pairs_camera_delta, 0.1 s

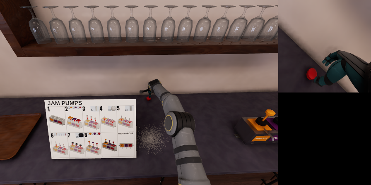R 78 8 940, 0 67 74, 1 -74 67, 48, tips 13 9 105, 18 69 105, 4 70 105. Base. Camera 662, 0 -78 -63

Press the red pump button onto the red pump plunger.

position x=-2 y=+5 z=+4 grip=+1 thumb thumb_x=+0 thumb_y=+0 thumb_z=+0 index index_x=+0 index_y=+0 index_z=+0 middle middle_x=+0 middle_y=+0 middle_z=+0 | base forward=+0 left=+0 turn_left=+0.0
